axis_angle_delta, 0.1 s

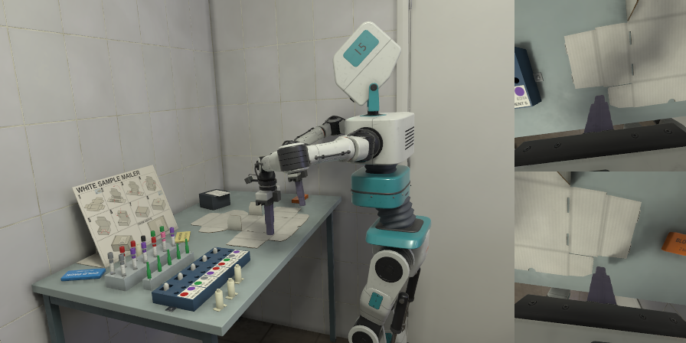R 416 -57 49, -14 -2 -99, 11 -99 0, 0. L 372 329 47, 0 0 -100, 11 -99 0, 0. Base. Camera -352 1555 559, 52 -83 -19, -85 -52 -6

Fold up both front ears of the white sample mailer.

right position: 0.1 0.1 -1.1
left position: 0.0 -0.2 -1.1; rotation: -0.88 -0.45 0.14 0.2
base: 0.0 0.0 0.0
